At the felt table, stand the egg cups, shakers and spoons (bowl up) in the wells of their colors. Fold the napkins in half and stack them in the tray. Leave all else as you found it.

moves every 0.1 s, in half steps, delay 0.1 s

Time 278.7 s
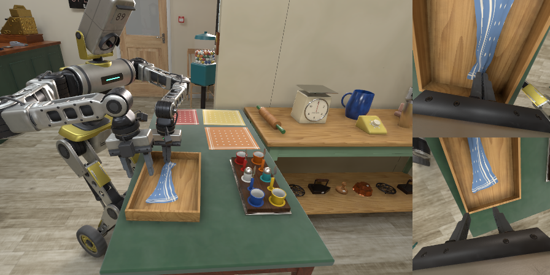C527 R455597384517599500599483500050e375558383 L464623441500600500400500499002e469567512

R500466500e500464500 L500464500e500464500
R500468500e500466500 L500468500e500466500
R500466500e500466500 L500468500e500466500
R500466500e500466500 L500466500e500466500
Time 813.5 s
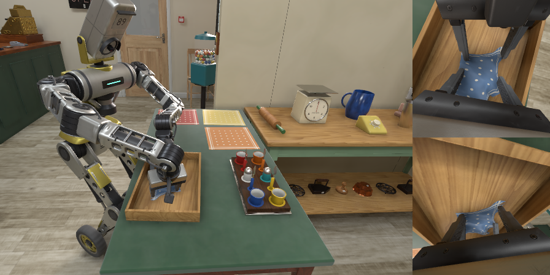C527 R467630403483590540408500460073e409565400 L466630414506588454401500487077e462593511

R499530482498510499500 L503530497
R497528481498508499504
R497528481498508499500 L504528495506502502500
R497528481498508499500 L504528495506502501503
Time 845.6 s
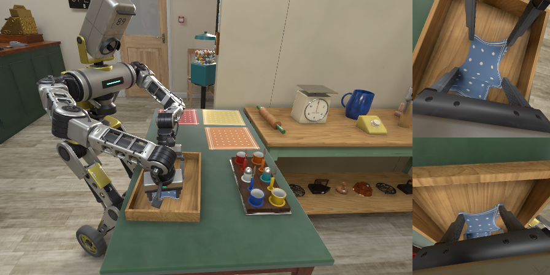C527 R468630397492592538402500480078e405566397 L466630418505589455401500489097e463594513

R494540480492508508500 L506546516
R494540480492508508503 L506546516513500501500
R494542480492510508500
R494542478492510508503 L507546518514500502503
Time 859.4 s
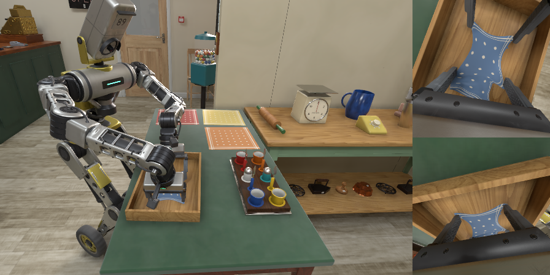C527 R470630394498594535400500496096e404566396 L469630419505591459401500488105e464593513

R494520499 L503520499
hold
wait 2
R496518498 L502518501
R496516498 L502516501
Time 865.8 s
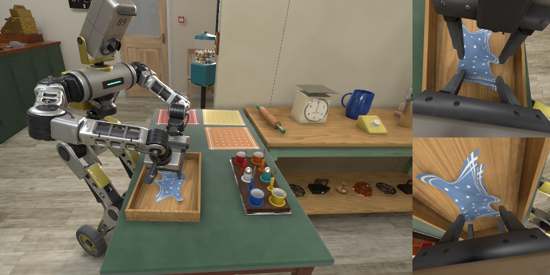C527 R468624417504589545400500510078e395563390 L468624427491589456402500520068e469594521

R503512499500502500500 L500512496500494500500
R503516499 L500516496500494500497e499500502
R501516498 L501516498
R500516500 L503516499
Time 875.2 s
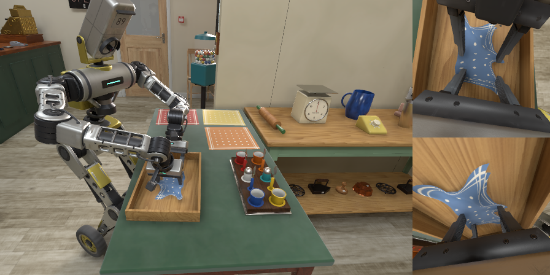C527 R469630417504589546400500509072e397567391 L468630428494588452401500513066e468598524

R493548491495498507503 L503550519513498499503
R493546491495498507500 L505550519515496500500
R492546488 L504552521513496499503
R492546488495498507500 L504552521
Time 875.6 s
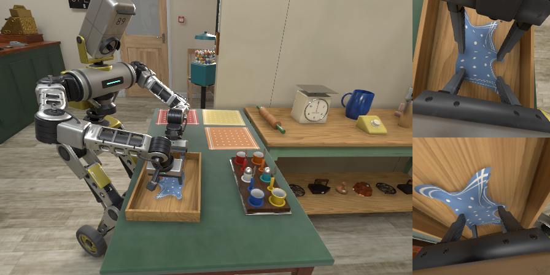C527 R469630417504589545400500508073e397567392 L468630429495588453401500511070e468598525

R492548488495498507503 L504552521513498499503
R493548486 L504552521515498500500
L506552522515498500500
R493548486493500506500
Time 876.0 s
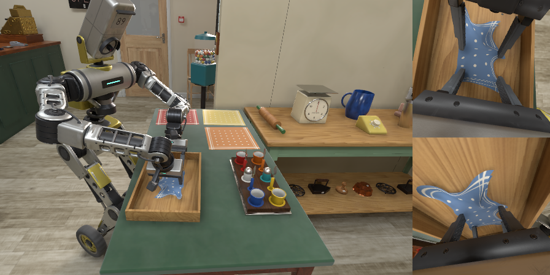C527 R469630417503589545400500507075e398567392 L468630431495588453400500509072e469599526

hold
hold
R493548486495500507500
R493548486495500507503 L504552515513498501503
R493548486494500508500 L505552518
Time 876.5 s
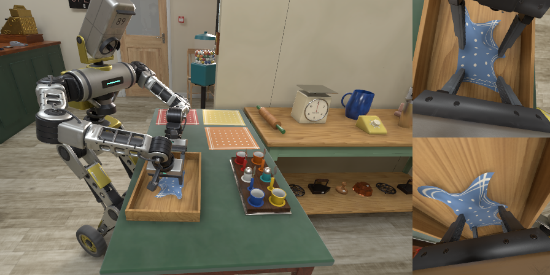C527 R469630417503589545400500506075e398567392 L468630431496588453400500509072e469599527

R491548485493500510503 L506552520513496499505
L506552522515496500500
R492548483494500508500 L504552521515496500503
L504552521
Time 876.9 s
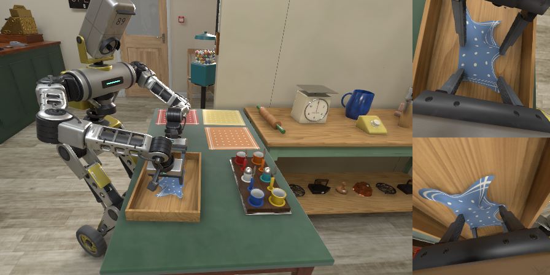C527 R469630417502589545400500505078e398567392 L468630433497588453400500507075e469599528

R492548483492500509503 L505552524515498500504
R492548483 L505552524515498500500
R493548482 L504552521515496500500
L505552519
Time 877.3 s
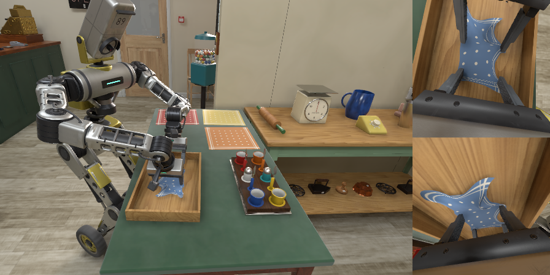C527 R469630416502590544400500504079e398567392 L468630434498589454400500505077e469599529

hold
R492548483
hold
hold
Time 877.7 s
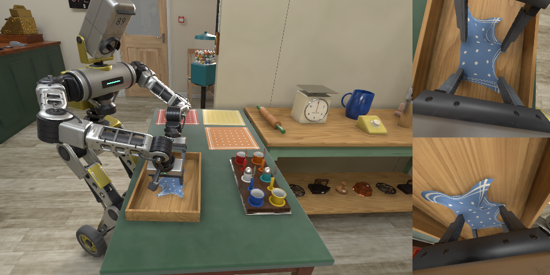C527 R469630416502590544400500504079e398567392 L468630434498589454400500505077e470599529

hold
hold
hold
hold
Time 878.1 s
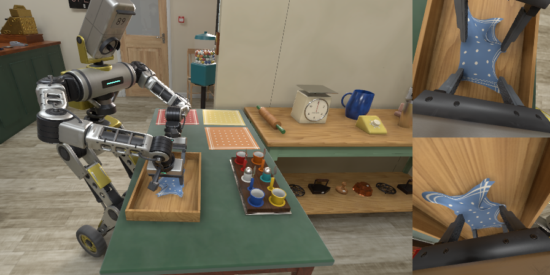C527 R469630416502590544400500504079e398567392 L468630434498589454400500505077e470599529

hold
hold
hold
hold
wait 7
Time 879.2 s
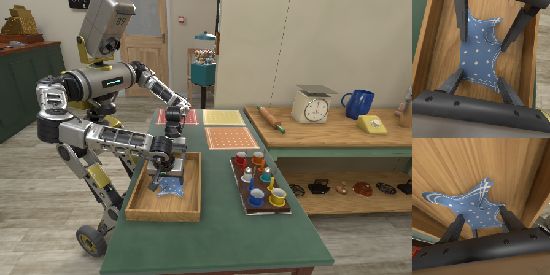C527 R469630416502590544400500504079e398567392 L468630434498589454400500505077e470599529

hold
hold
hold
hold
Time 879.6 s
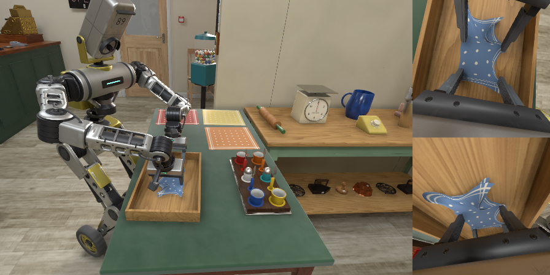C527 R469630416502590544400500504079e398567392 L468630434498589454400500505077e470599529

hold
hold
hold
hold
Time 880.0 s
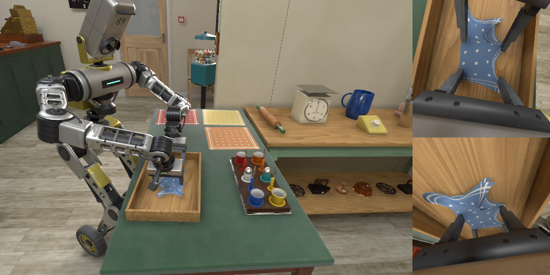C527 R469630416502590544400500504079e398567392 L468630434498589454400500505077e470599529

hold
hold
hold
hold
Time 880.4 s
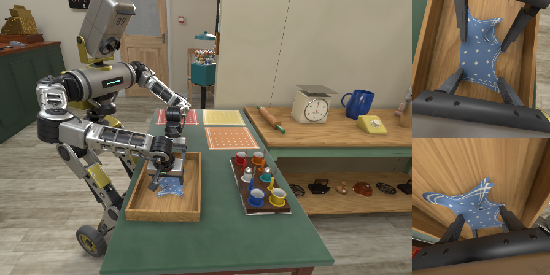C527 R469630416502590544400500504079e398567392 L468630434498589454400500505077e470599529

hold
hold
hold
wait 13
L504552517513500501504
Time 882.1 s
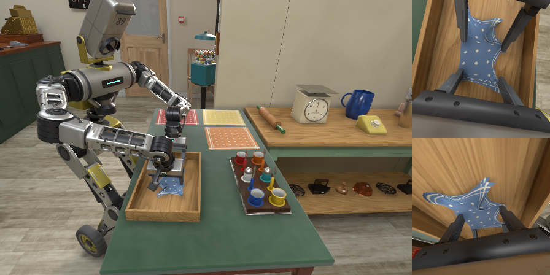C527 R469630416502590544400500504079e398567392 L468630435498589454400500505077e470599529

hold
R490550483492502508500 L505552519514498502504
L504552521
L503552523517498501503
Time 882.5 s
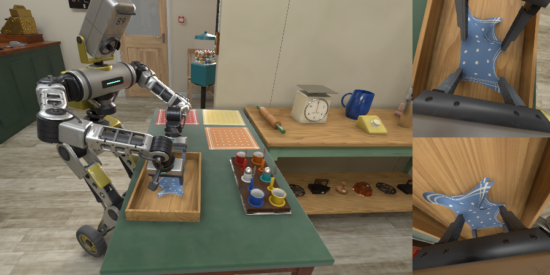C527 R469630416502590544400500504079e398567392 L468630435498589454400500505081e470599530

L503554523
L503554523516496503504
L505554524
L505554524517498501500
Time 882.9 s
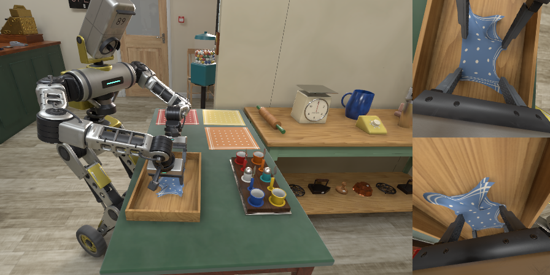C527 R469630416502590544400500504079e398567392 L468630436499589455400500503084e470600530

R491548481 L505554524
L504554521516498503500
hold
hold
hold
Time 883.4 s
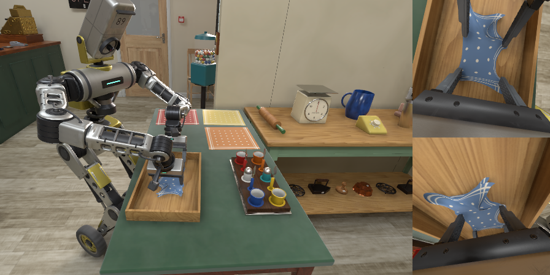C527 R469630416502590544400500504079e398567392 L468630437499590456400500503084e470600531

L505554519516498503503
R491550481 L504556521517498501500
R491550481493502506500 L505556524516498498504
L504556526517498501500
L502556525517498501503
L504556526518498499500
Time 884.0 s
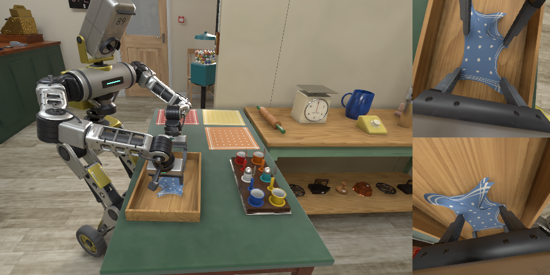C527 R469630416502590544400500504079e398567392 L468630438499590456400500502087e470600531

L503554528518498499504
L503554528
L502556525518500499500
hold
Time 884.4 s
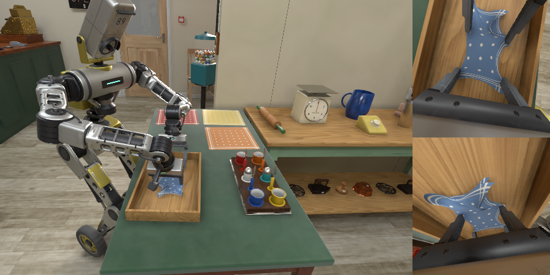C527 R469630417502590544400500504079e398567392 L468630439500590457400500500091e470600532

hold
hold
hold
hold
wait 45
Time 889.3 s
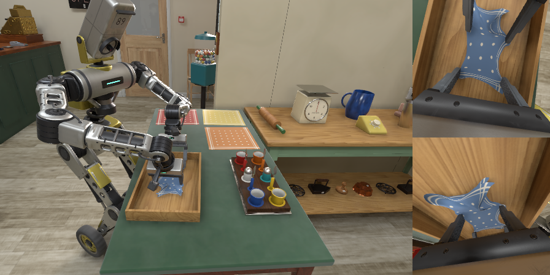C527 R469630417502590544400500504079e398567392 L468630440500591458400500500091e471600532

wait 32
L503554519
hold
hold
hold
hold
hold
hold
hold
hold
hold
hold
hold
hold
hold
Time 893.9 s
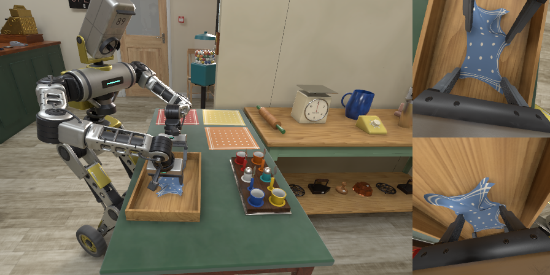C527 R469630417502590544400500503079e398567392 L468630440500591458400500500091e471600532

hold
hold
hold
hold
hold
hold
hold
hold
hold
hold
hold
hold
hold
hold
hold
hold
R494550478
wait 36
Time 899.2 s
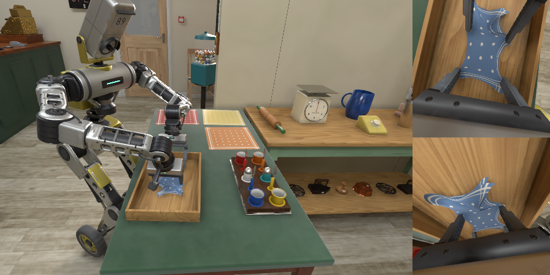C527 R469630417502590544400500503079e398567392 L468630440500591458400500500091e471600532

hold
hold
hold
hold
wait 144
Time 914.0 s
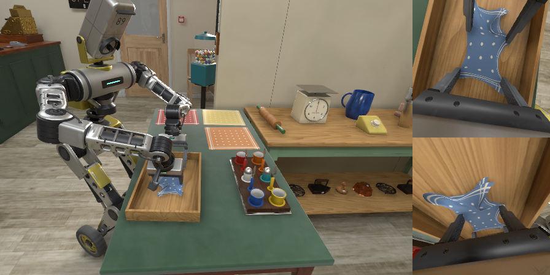C527 R469630417502590544400500503079e398567392 L468630440500591458400500499091e471600532

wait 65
R494550480 L502554516
L501554513
R495548482 L502552512
R494548484 L502552510
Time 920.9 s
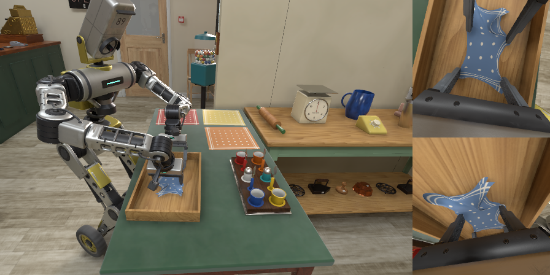C527 R469630417502590544400500503079e398567392 L468630440500591459400500499090e471600532

R495548487 L501552507
R494548489 L502550505513500501497
R495546491 L501550503511500500500
R494546493495502507500 L501548503
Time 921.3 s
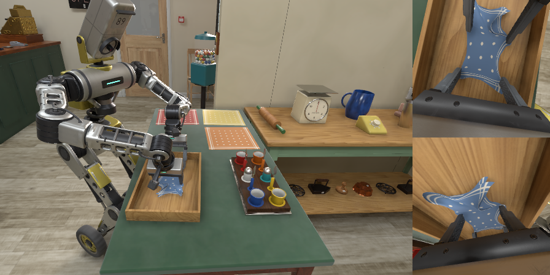C527 R469630417502590543400500504079e398567392 L468630440500592460400500499087e470599531

R495546496 L502548501
R494546498 L501548498
L501548498
R494546498 L501548498509500500503
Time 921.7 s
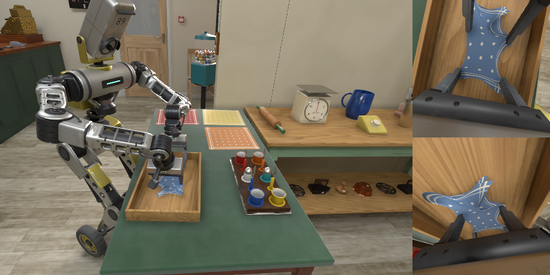C527 R469630417502591542400500504079e398566392 L468630440500592461400500499087e470599530

hold
L502548501506500501500
hold
hold
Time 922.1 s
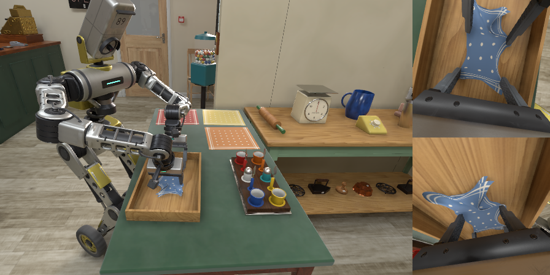C527 R469630417502591542400500504079e398566392 L468630439500592462400500500089e470598530

hold
R494546499499500506497 L501546503506500501490
R496544500 L500546500507500499490
R496542500 L502546501507500499508
L503544499
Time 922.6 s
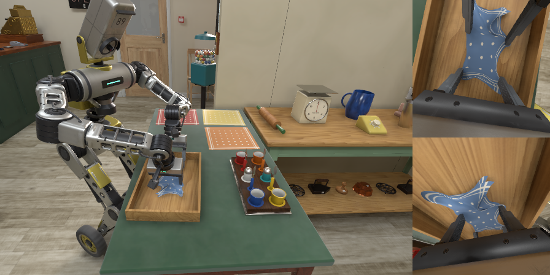C527 R469630417502591542400500504076e398566392 L468630439500592461400500500079e470598530

R495542502 L501544498
L500544496
R494542504 L500542496507500499497
L501542494
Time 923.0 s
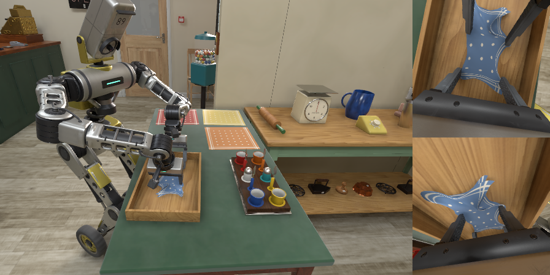C527 R469630417502591542400500504076e398566392 L468630439500592462400500500087e470598529

R493542506
hold
hold
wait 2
L502542496503500499503
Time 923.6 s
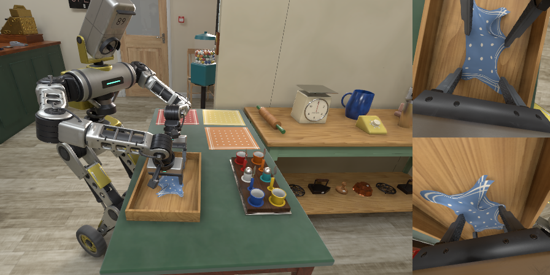C527 R469630417502591541400500505076e398566392 L468630438500593463400500500083e470598528

hold
hold
L503542499504498500497
hold
hold
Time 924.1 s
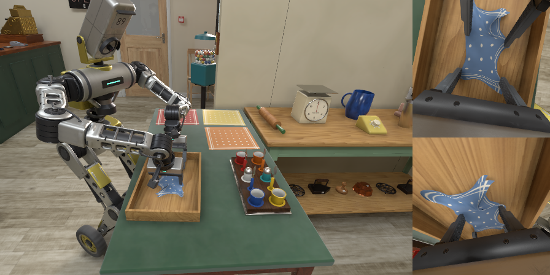C527 R469630417502591541400500505076e398566392 L468630438500593462400500500084e470598528

hold
L503540499
hold
L503540499505500498503
hold
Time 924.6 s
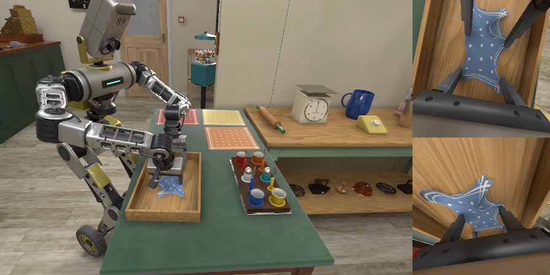C527 R469630417502591541400500505076e398566392 L468630438500593462400500500083e470598528

L500540500504500500500
hold
hold
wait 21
L503540499504500500497
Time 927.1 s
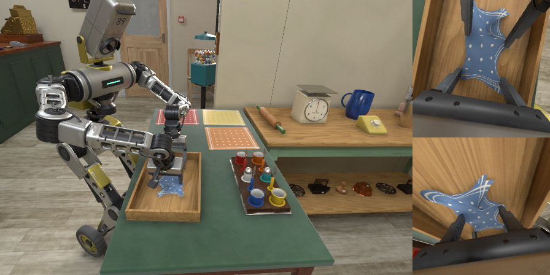C527 R469630417502591541400500504076e398566392 L468630438500593462400500500086e470598528

hold
hold
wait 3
L503540499505498498503
hold
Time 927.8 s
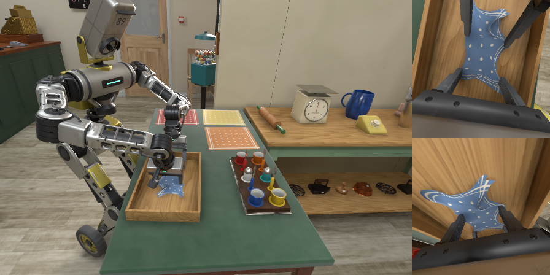C527 R469630417502591541400500504076e398566392 L468630438500593462400500500084e470598528

L502540501504500500500
R494540504 L502538501
R495534502500500504500 L501534503
R495532502 L502528505
R496530500 L502526505
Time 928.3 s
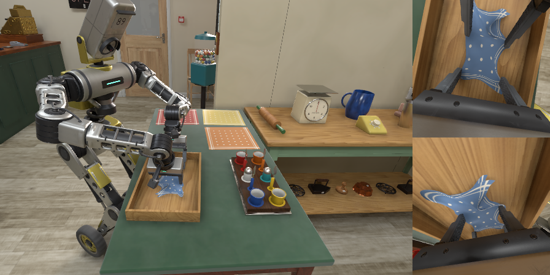C527 R469630417502591541400500504076e398566392 L468630438500593462400500500086e470598528

R496528500 L501524507505500498497
R494528499498500504500
hold
hold
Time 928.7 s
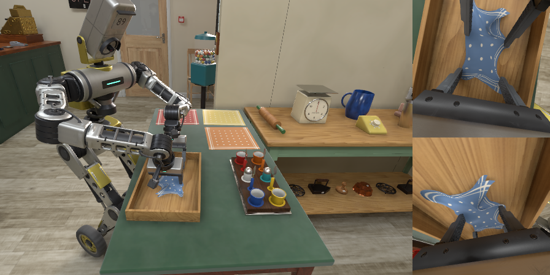C527 R469630417502591541400500504076e397566392 L468630438500593462400500500083e470598528

hold
hold
R496524500 L505520504504500500503
R496520498 L505518504
R496518498 L503514503
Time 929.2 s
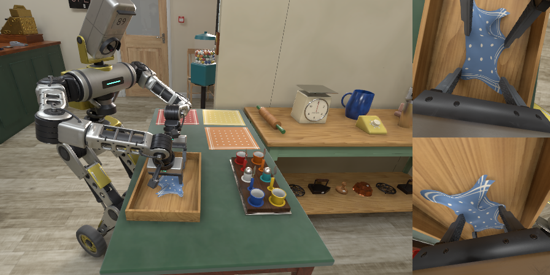C527 R469630417502591541400500504076e397566392 L468630438500593462400500500085e470598528

R496516498 L503512503
R496512498 L503510503
R496510498 L503506503
R496506498 L501504503
R496504498 L501500503
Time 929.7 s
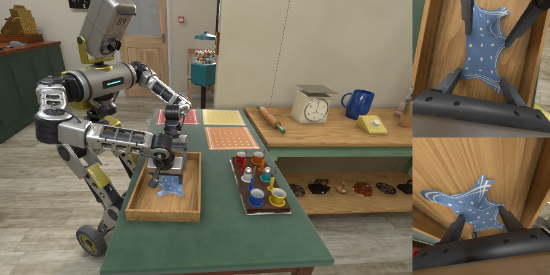C527 R469630417502591541400500504076e397566392 L468630438500593463400500500086e470598528

R496502498 L502498501
R498500499 L500496500
L500498500501500498497
R500500500
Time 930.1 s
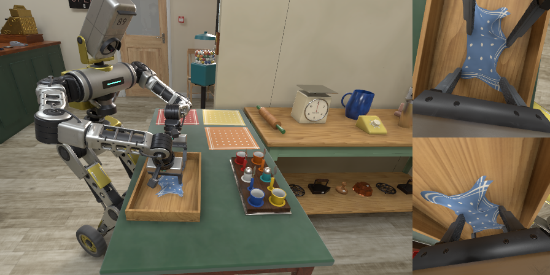C527 R468630417501591541400499504076e397566391 L468630439500593464400500500086e470597528

L501502498500500500500
hold
L500500500
hold
L500502500500500500503
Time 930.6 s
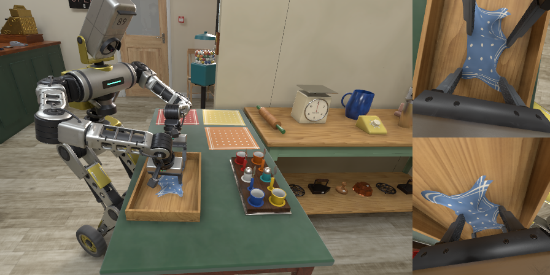C527 R468630417501591541400499504076e397566391 L468629439501593464400501500083e470597528

L500502500
hold
hold
R499496493 L500498500
R499492482 L500494500
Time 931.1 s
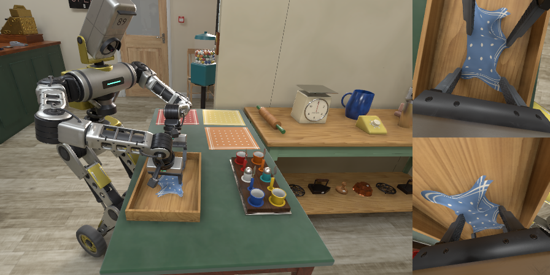C527 R468630417501591541400499504076e397566391 L468629439501593464400501500086e470597528

R500486470 L500488500
R501484461 L500486500
R501482457 L500484500
R499480456 L500482500
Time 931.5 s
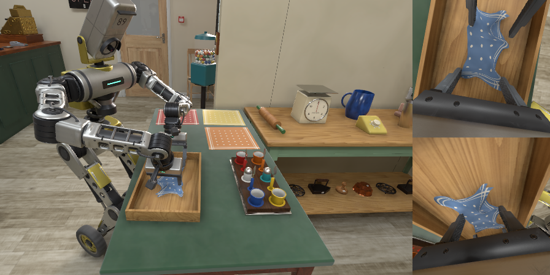C527 R468627411501591541400499504076e397565391 L468627439501593464400501500086e471596528

R500482461 L498484499
R501486468 L498488499
R501492483 L500494500
hold
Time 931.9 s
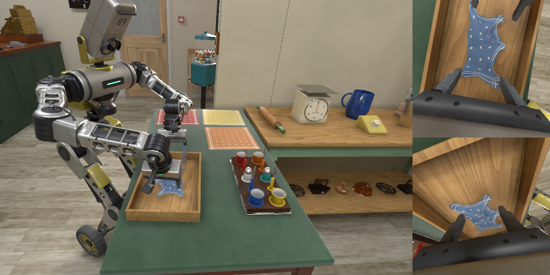C527 R468623403501591541400499504076e397564391 L468624439501593464400501500086e471595527

hold
hold
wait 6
R503502499500498500495 L501500492498498499490
R506502501500498500484 L502498481497494501473
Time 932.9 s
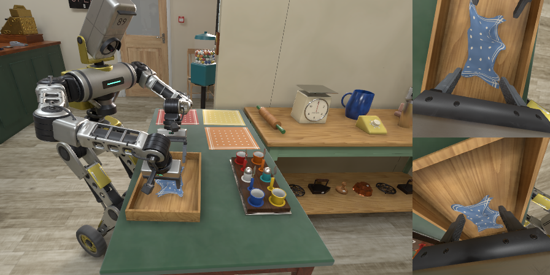C527 R468623402501591541400499504076e397564391 L468624439501593464400501500086e471595527

R509504504501496498500 L503498468496492500500
R509504504499494497493 L503498462494490499490
R510506502 L503500458494490499500
R507506503500498500500 L502504460496492500500
